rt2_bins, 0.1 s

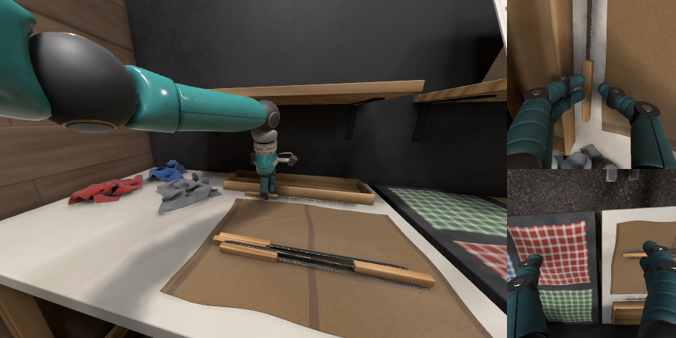R 354 -301 204, 0 0 -100, 1 100 0, 126, tips 0 -75 146, 12 74 147, -12 74 147. L 682 91 29, 32 0 -95, -95 1 -32, 17, tips 0 17 146, 12 -17 147, -12 -16 147. Base. Head 13 17. Camera 199 21 249, 93 22 -29, 23 -97 0

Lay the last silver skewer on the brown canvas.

0 128 128 128 128 128 128 0 128 128 128 128 128 128 128 128 128 129 128 127 128 128 128 220 128 128 128 128 128 128 128 128 128 128 128 128 128 128
